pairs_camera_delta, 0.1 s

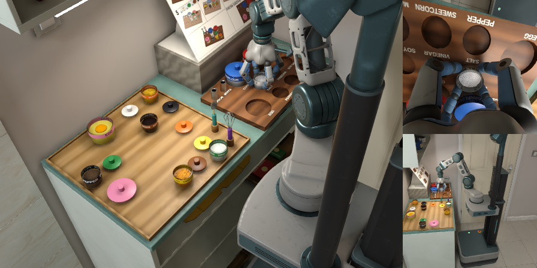R 207 -191 1522, 7 70 71, -95 26 -16, 54, tips 0 -36 156, 37 0 157, 0 37 157, -36 0 157. Base. Camera 1838, -7 -69 -72

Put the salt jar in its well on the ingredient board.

position x=-3 y=-19 z=-20 rotation rx=+0.1 ry=+0.0 rz=+0.0 grip=+12 thumb thumb_x=+0 thumb_y=-7 thumb_z=+0 index index_x=+6 index_y=+0 index_z=+0 middle middle_x=+0 middle_y=+7 middle_z=+0 ring ring_x=-7 ring_y=+0 ring_z=+0 | base forward=+0 left=+0 turn_left=+0.0
